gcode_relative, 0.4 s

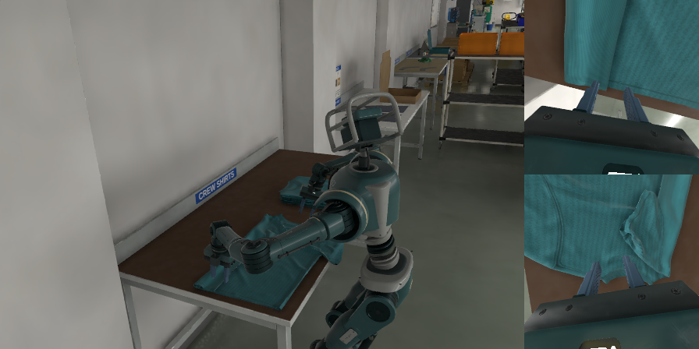R 344 -231 906, 25 24 -94, 90 30 32, 40. L 482 310 862, 10 0 -99, -99 0 -10, 44. Base. Camera -334 1490 1829, 43 -83 -37, -89 -44 -5

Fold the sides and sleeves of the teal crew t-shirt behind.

T2 G91 G1 X1.3 Y-0.7 Z5.6 A0.0 B4.7 C0.0 S44.2
